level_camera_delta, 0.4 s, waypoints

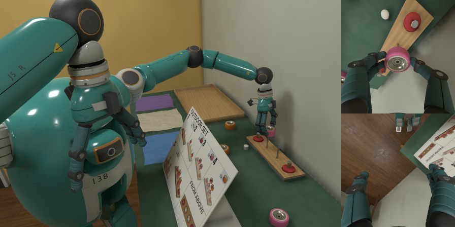R -132 255 362, 1 100 0, 57 -1 82, 126, tips 0 -75 146, 12 74 147, -12 74 147. L 376 549 910, 12 98 -14, 77 0 64, 49, tips 0 33 145, 12 -32 147, -12 -33 147. Base. Camera 667, -4 43 90, 100 9 0

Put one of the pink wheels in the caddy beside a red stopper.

R500500500499500499500 L500506500500501500486t500492498i500507499m500508499 B500500500
